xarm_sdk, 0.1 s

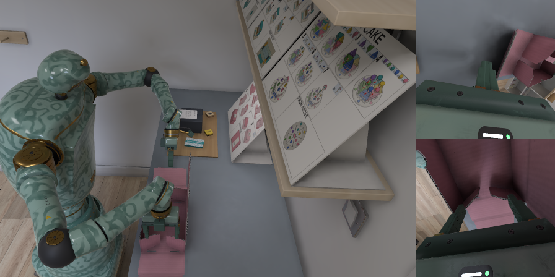R 486 -321 85, 0 -1 -100, 100 1 0, 87. L 481 61 45, 1 -50 -86, 3 -86 50, 0. Base. Camera 584 -935 993, 4 78 -62, 100 0 6
right.set_servo_cartesian([486.2, -320.9, 84.6, 179.9, 0.7, 90.3])
right.set_gripper_position(672)
left.set_servo_cartesian([481.5, 60.5, 44.7, 149.7, 0.4, 1.5])
left.set_gripper_position(0)
base.move(0.0, 0.0, 0.0)

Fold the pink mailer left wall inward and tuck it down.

right.set_servo_cartesian([485.3, -320.9, 75.8, 180.1, 0.5, 90.2])
right.set_gripper_position(674)
left.set_servo_cartesian([482.6, 49.1, 32.3, 149.9, 0.6, 1.6])
base.move(0.0, 0.1, 0.0)
